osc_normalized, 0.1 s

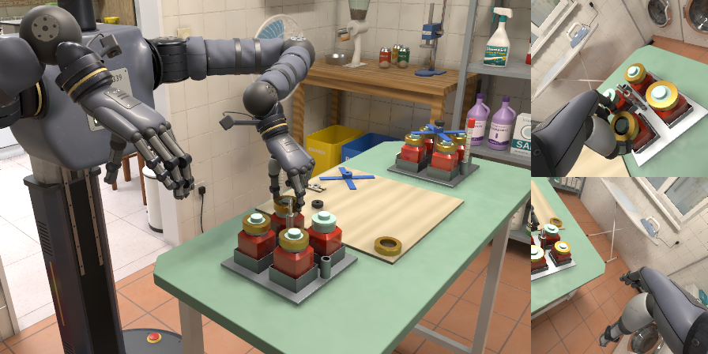R 489 -224 287, 1 0 -100, 94 34 1, 96, tips 15 -12 123, 21 106 124, 4 106 125, -13 107 122, -28 104 102. L 487 135 111, 0 1 -100, -97 25 0, 33, tips 16 -13 124, 14 -78 125, 6 -45 62, -11 -43 56, -22 -42 50. Base. Camera 990 -634 557, -54 74 -39, 81 59 -1

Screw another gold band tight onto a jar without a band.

[0.000, 0.000, 0.000, 0.000, 0.000, 0.000, -1.00, 0.000, 0.000, 0.000, 0.000, 0.000, 0.000, 0.000, 0.000, 0.000, 0.000, 0.000, 0.000, 0.000, 0.000, 0.000, 0.000, 0.000, 0.000, 0.006, -0.001, -0.235, 0.63, -0.008, 0.000, 0.000, 0.000, 0.000, 0.000, 0.000, 0.000, 0.000, 0.000, 0.000, 0.000, 0.000, 0.000, 0.000, 0.000, 0.000, 0.000]
